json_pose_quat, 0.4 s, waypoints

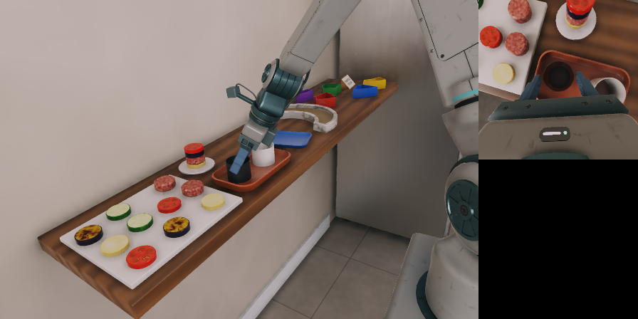R 565 -190 54, 48 14 -87, 29 -96 0, 71. Camera 115 419 414, 54 -73 -43, -83 -56 -10
{"arm": {"position": [0.565, -0.190, 0.054], "rotation": [0.037, -0.955, -0.141, -0.257], "gripper": 0.071}}

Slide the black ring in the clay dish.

{"arm": {"position": [0.569, -0.190, 0.054], "rotation": [0.038, -0.956, -0.137, -0.256], "gripper": 0.057}}
